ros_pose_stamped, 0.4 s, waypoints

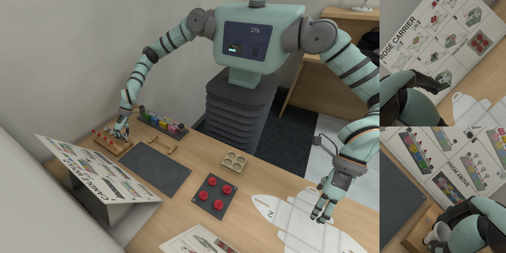R 507 -384 862, 0 0 -100, 100 -4 0, 12, tips 12 26 104, 21 50 105, 5 51 105. L 450 400 982, 0 0 -100, -100 0 0, 81, tips 13 10 103, 18 -89 104, 3 -89 105. Base. Camera 813 236 1467, -60 -43 -67, -56 83 -3
right_pose: {position: {x: 0.5073, y: -0.3841, z: 0.8620}, orientation: {x: 0.720, y: 0.694, z: -0.001, w: 0.001}}
right_gripper: {position: 0.0117}
right_thumb: {thumb_x: 0.0121, thumb_y: 0.0263, thumb_z: 0.1037}
right_index: {index_x: 0.0208, index_y: 0.0505, index_z: 0.1049}
right_middle: {middle_x: 0.0053, middle_y: 0.0508, middle_z: 0.1046}
left_pose: {position: {x: 0.4501, y: 0.4000, z: 0.9817}, orientation: {x: 0.707, y: -0.707, z: -0.001, w: 0.001}}
left_gripper: {position: 0.0806}
left_thumb: {thumb_x: 0.0127, thumb_y: 0.0103, thumb_z: 0.1033}
left_index: {index_x: 0.0178, index_y: -0.0890, index_z: 0.1043}
left_middle: {middle_x: 0.0034, middle_y: -0.0895, middle_z: 0.1053}
base: {forward: 0.0000, left: 0.0000, turn_left: 0.000}

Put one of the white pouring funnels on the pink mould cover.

right_pose: {position: {x: 0.4486, y: -0.3435, z: 0.8878}, orientation: {x: 0.718, y: 0.696, z: 0.005, w: 0.009}}
right_gripper: {position: 0.0001}
right_thumb: {thumb_x: 0.0137, thumb_y: 0.0400, thumb_z: 0.0997}
right_index: {index_x: 0.0190, index_y: 0.0428, index_z: 0.1026}
right_middle: {middle_x: 0.0050, middle_y: 0.0450, middle_z: 0.1024}
left_pose: {position: {x: 0.4495, y: 0.4001, z: 0.9820}, orientation: {x: 0.707, y: -0.707, z: -0.001, w: 0.001}}
